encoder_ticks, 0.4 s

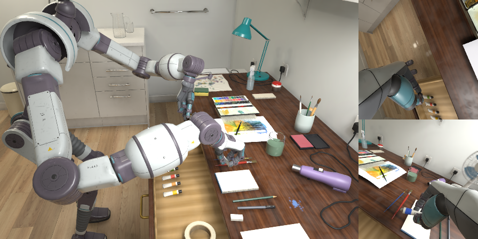R joints 45 55 -16 102 60 -61 16, 729 -396 210, 0 21 -98, 99 12 3, 3, tips 21 44 153, 31 67 154, 5 68 155. L joints 73 26 -53 102 78 -105 170, 616 -45 215, -7 -78 -62, 42 -59 69, 0, tips 21 -43 153, 24 -69 155, 9 -56 79. Torso joints 443. Camera 461 -1158 863, 9 85 -51, 99 -11 0
2564,2670,1864,3210,2729,1350,2235,3,21,44,153,31,67,154,5,68,155,2879,2340,1450,3212,2937,858,3979,0,21,-43,153,24,-69,155,9,-56,79,443

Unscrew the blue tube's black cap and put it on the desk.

2672,2621,1814,3052,2734,1338,2131,0,24,56,150,30,57,150,6,65,153,3058,2369,1238,3147,2940,847,3936,0,23,-57,149,27,-56,150,9,-56,80,443
